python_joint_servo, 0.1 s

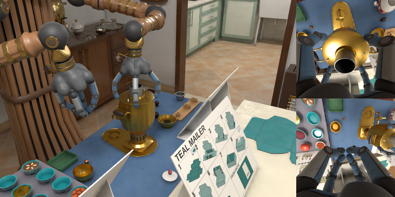R joints 64 71 -77 108 87 -98 -3, 642 -316 1040, 0 26 -97, 72 67 18, 13, tips 0 -16 179, 17 0 179, 0 17 179, -16 0 179. L joints 24 77 -89 100 77 -93 19, 643 -10 969, 0 0 -100, -56 83 0, 150, tips 0 86 180, 86 1 179, 0 -84 179, -83 1 179. Torso joints 357. Base. Camera 1306 -900 1504, -50 74 -45, 83 55 -2
right.servo_j([1.118, 1.236, -1.339, 1.878, 1.512, -1.709, -0.050])
right.gripper.move(0.013)
right.move_thumb(0.000, -0.016, 0.179)
right.move_index(0.017, 0.000, 0.179)
right.move_middle(0.000, 0.017, 0.179)
right.move_ring(-0.016, 0.000, 0.179)
left.servo_j([0.424, 1.347, -1.552, 1.752, 1.349, -1.624, 0.339])
left.gripper.move(0.150)
left.move_thumb(0.000, 0.086, 0.180)
left.move_index(0.086, 0.001, 0.179)
left.move_middle(0.000, -0.084, 0.179)
left.move_ring(-0.083, 0.001, 0.179)
torso.move(0.357)
base.move(0.000, 0.000, 0.000)

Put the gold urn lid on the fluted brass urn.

right.move_thumb(0.000, -0.016, 0.180)
right.move_middle(0.000, 0.016, 0.179)
left.servo_j([0.425, 1.346, -1.552, 1.753, 1.348, -1.623, 0.339])
left.gripper.move(0.146)
left.move_thumb(0.000, 0.087, 0.180)
left.move_index(0.087, 0.001, 0.179)
left.move_middle(0.000, -0.085, 0.179)
left.move_ring(-0.085, 0.001, 0.179)
